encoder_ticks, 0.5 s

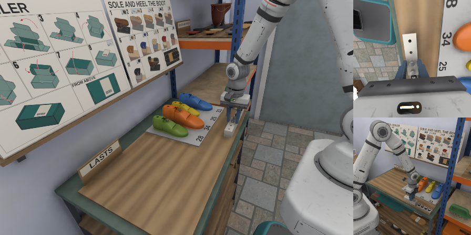R joints 14 26 127 0 27 -118, 459 -100 57, -1 0 -100, 97 24 0, 28. Torso joints 482. Base. Camera 145 565 501, 61 -61 -51, -73 -68 -7
2208,2349,3491,2049,2356,703,28,482,0,0,2048

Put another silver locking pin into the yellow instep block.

2208,2348,3491,2049,2357,704,0,482,0,0,2048
